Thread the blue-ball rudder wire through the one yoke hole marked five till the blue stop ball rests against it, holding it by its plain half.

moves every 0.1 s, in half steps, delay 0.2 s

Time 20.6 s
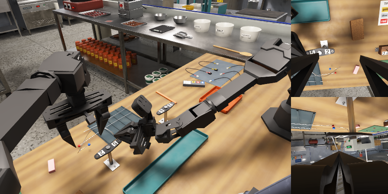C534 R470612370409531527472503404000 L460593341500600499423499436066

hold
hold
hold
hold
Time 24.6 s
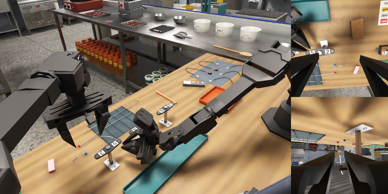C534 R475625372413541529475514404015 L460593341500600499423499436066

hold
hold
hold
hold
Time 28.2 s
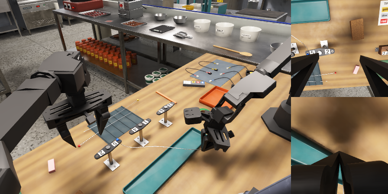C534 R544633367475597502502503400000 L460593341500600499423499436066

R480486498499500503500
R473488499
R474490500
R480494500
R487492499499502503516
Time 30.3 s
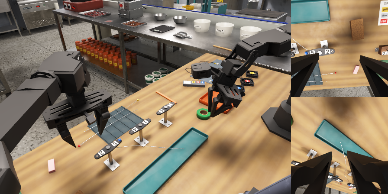C534 R549601376475597501502502400024 L460593341500600499423499436066

R496466502
hold
hold
hold
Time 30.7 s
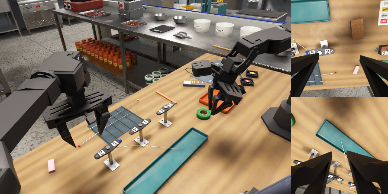C534 R549601376475597501502502400024 L460593341500600499423499436066

hold
hold
hold
hold
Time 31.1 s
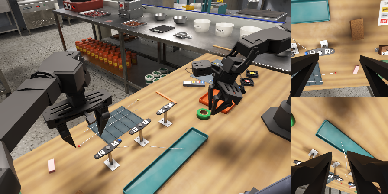C534 R549601376475597501502502400024 L460593341500600499423499436066

hold
hold
hold
hold
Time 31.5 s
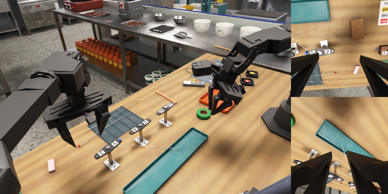C534 R549601376475597501502502400024 L460593341500600499423499436066

done
